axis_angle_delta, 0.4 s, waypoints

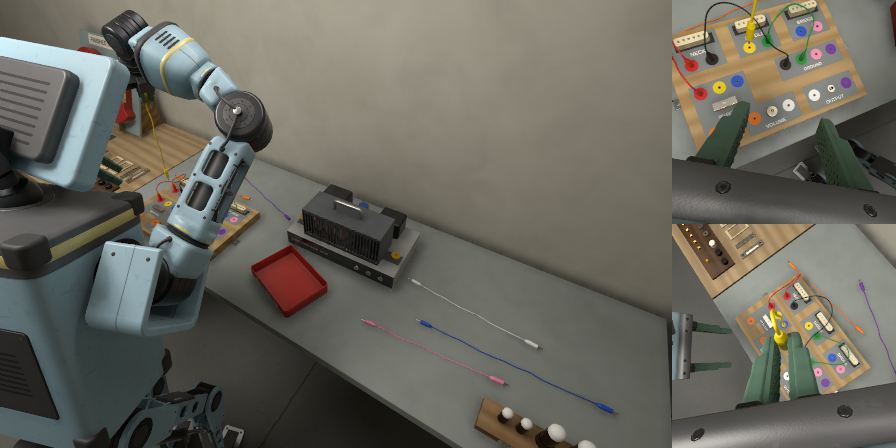R 487 0 477, 39 40 -83, 71 -71 -1, 9. L 411 138 267, 33 -47 -82, -82 -58 0, 60. Base. Camera -276 -650 864, 70 14 -70, 19 -98 -1

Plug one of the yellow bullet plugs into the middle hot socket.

right position: -0.1 -0.1 0.0; rotation: 0.96 -0.24 0.16 0.1; gripper: 0.0
left position: 0.0 -0.1 0.0
base: 0.0 0.0 0.0
